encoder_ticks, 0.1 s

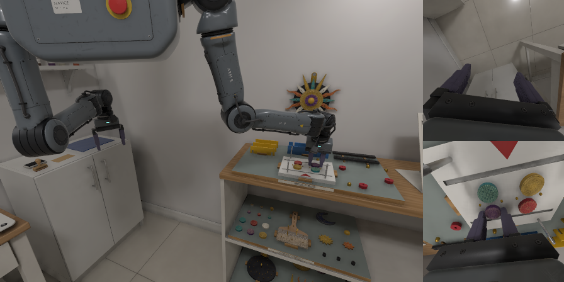R joints 8 8 84 76 -23 -74 -31, 214 -699 51, 24 -14 -96, 51 86 0, 32. L joints -11 -4 -2 115 -16 -105 46, 359 200 148, 0 0 -100, -50 87 0, 94. Torso joints 615. Base. Camera -558 -183 456, 94 -8 -33, -9 -99 -4
2139,2140,3001,2914,1791,1204,1690,32,1920,2006,2029,3356,1870,858,2571,94,615,0,0,2048

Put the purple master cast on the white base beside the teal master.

2139,2140,3002,2913,1791,1204,1690,47,1920,2006,2029,3357,1870,858,2571,94,615,0,0,2048
